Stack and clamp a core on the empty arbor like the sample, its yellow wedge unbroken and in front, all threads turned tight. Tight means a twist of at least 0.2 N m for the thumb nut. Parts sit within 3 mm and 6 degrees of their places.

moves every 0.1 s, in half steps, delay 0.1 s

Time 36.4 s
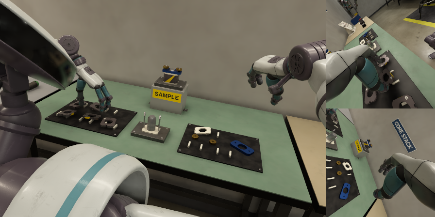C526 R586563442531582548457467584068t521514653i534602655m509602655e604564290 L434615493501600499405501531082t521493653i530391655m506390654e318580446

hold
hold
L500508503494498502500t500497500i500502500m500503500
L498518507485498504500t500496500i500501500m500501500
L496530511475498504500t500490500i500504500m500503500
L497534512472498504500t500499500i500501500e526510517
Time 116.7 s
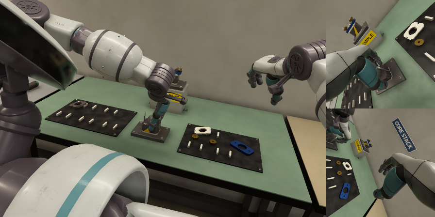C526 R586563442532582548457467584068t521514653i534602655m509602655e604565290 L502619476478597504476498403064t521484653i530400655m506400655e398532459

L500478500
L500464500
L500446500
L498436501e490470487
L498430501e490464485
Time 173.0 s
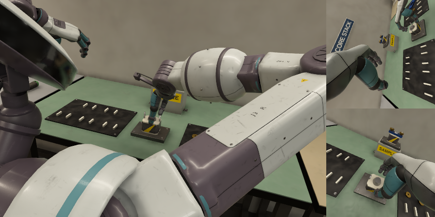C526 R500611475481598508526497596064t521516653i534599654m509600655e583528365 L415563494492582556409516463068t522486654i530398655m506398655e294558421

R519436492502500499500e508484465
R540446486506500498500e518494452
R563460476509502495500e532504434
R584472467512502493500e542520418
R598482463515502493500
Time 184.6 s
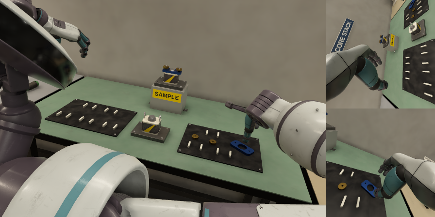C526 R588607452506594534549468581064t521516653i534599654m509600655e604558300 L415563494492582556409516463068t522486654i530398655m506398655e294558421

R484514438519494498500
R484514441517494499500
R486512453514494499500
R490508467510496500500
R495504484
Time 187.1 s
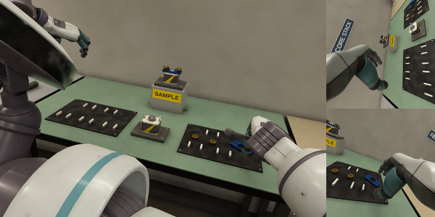C526 R583610437505587549544454577064t521516653i534599654m509600655e601582278 L415562494492582556409516463068t522486654i530398655m506398655e294558421

Re498518501
hold
Re498524501
Re498528501
Re497536502
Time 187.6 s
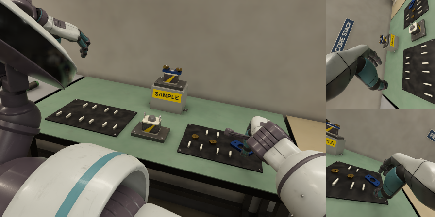C526 R583610437505587549544454577064t521516653i534599654m509600655e601586278 L415563494492582556409516463068t522486654i530398655m506398655e294558421

Re497536502
Re497538502
Re494552505
R498500501e492558509
Re490562510
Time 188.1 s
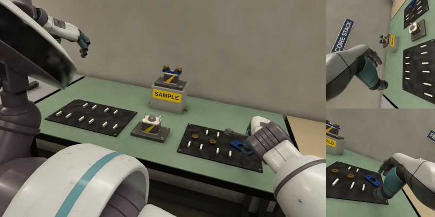C526 R583610437505587549544454577064t521516653i534599654m509600655e600596279 L415562494492582556409516463068t522486654i530398655m506398655e294558421

Re488566514
Re487568516
Re490546510
hold
hold
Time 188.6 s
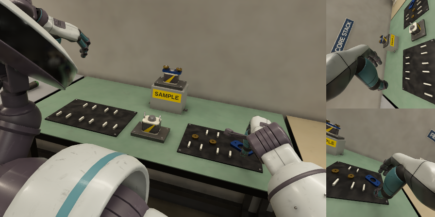C526 R583610437505587550544454577064t521516653i534599654m509600655e597612283 L415563494492582556409516463068t522486654i530398655m506398655e294558421

hold
Ri500501500
Rt500496501i498506501m499491497
Rt500486502i494514502m498469481
Rt500479500i493522500m499458457
Rt501477498i491523497m500468448
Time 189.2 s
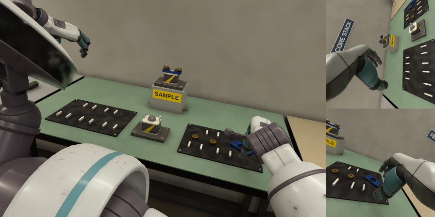C526 R583610437505587550544454577067t521507655i530610656m507578643e597612283 L415563494492582556409516463068t522486654i530398655m506398655e294558421

Rt500483497i493515496m502485460
hold
Rt500496499i498502499m501499493
hold
hold
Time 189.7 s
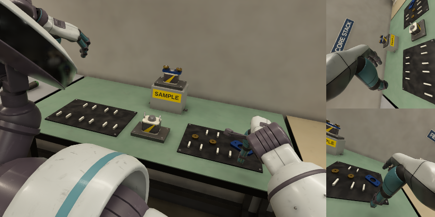C526 R583610437505587550544454577086t522486652i521630652m509554593e597612283 L415563494492582556409516463068t522486654i530398655m506398655e294558421

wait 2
R501502507497502502500t500508501i500490502
R501504514492504503500t500511501i500486502
R503504520490508503500t500513501i500485502
R505506522488510504500t500511500i500488500e512496547
R507508525485510504500t500511500i500489500e504532563
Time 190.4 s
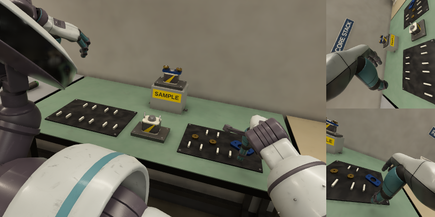C526 R584611439505589545547458577068t522497653i521616654m509554593e599608287 L415562494491582556409516463068t522486654i530398655m506398655e294558421

R506512531484512505500t500511500i500489496e497554584
R505514535482514506500t500510498i501490491
R507512538479516506500t501511491
R507512538477516506500t502511484i501496492
R505512539477516506500i501496492
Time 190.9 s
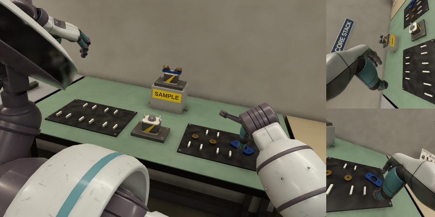C526 R586615446504595531559473576042t522514651i522599647m509554593e599618308 L415563494491582556409516463068t522486654i530398655m506398655e294558421

R507514538478516507500t500504499i501494495m500500499e494502592
R508514539479516506500t500501498i501498495e493494587
R510512538479516506500t500500498i500500499
R507512535481516505500
R506512531482514504500i500501500m500500501
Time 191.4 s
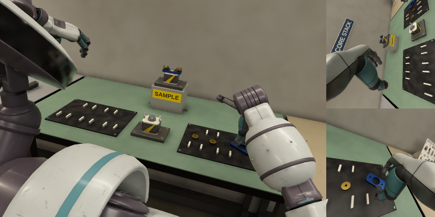C526 R588618456500599511570492571031t524522638i524593638m509554592e597620332 L415563494491582556409516463068t522486654i530398655m506398655e294558421

R505510522487510503500
R504506515491506502500
hold
hold
R500498500
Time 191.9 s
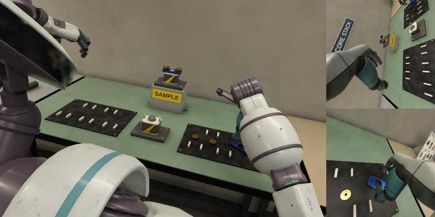C526 R589621460498600500576502565033t524522637i524594638m509554593e594620344 L415563494491582556409516463068t522486654i530398655m506398655e294558421

hold
hold
hold
Re508482494
Re519460485
Re525446480
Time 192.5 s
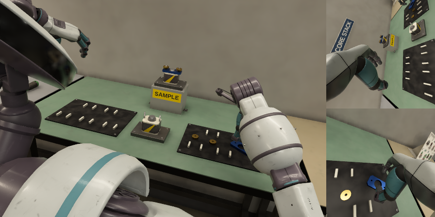C526 R589620461498600501576501565033t524522637i524594638m509554593e594619343 L415563494492582556409516463068t522486654i530398655m506398655e294558421

R500500500500500500500e524444481
Re521446481
Re518448484
Re516450482
Re515450483
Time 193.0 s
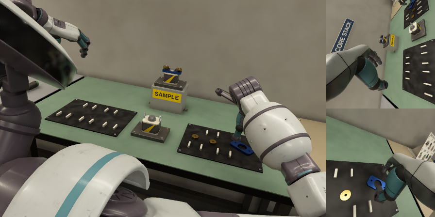C526 R589620460499600500576501565033t524522637i524594638m509554593e600605339 L415563494492582556409516463068t522486654i530398655m506398655e294558421

Re513450484
Re512452486
Re510452487
Re508454488
Re507456489
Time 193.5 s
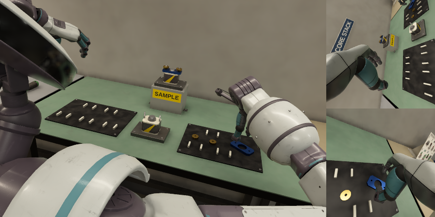C526 R589621460498600500576501565033t524522637i524594638m509554593e603592335 L415563494492582556409516463068t522486654i530398655m506398655e294558421

R500498500e505460491
Re503460495
Re504460492
Re502460496
hold
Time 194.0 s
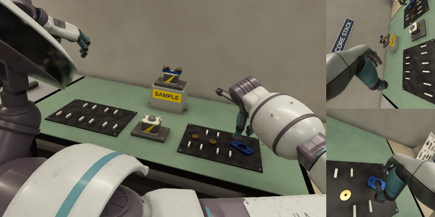C526 R589620460498600500576501565033t524522637i524594638m509554593e605581333 L415563494492582556409516463068t522486654i530398655m506398655e294558421

hold
hold
hold
R502508499
R503518495
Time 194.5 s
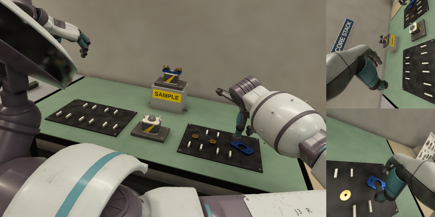C526 R589620460498600500576501565033t524522637i524594638m509554593e605578333 L415563494492582556409516463068t522486654i530398655m506398655e294558421

R504530492499502498500e501502494
R504536492
R503538495
R502536496
R500528497
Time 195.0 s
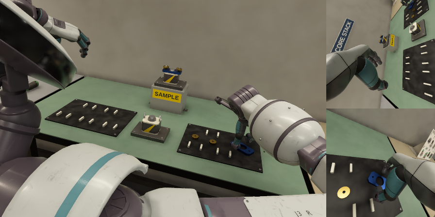C526 R590629459499600500577501564033t524522637i524594638m509554593e605580331 L415563494492582556409516463068t522486654i530398655m506398655e294558421

R500518500
R500508500
hold
hold
Ri500500501
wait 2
R498506501t501503496i501497497
Rt501505496i501495497
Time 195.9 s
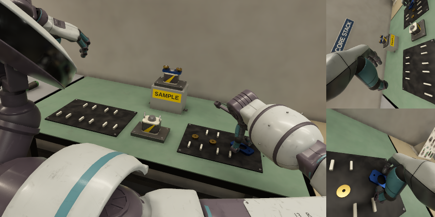C526 R590632459499600500577501564032t524522637i524594638m509554593e605581331 L415563494492582556409516463068t522486654i530398655m506398655e294558421

R498506501
R500504500t500503499i501496499
Rt499497502i500499500
Rt500501501i501496499m500500498
Rt500506500i501493498m500499496
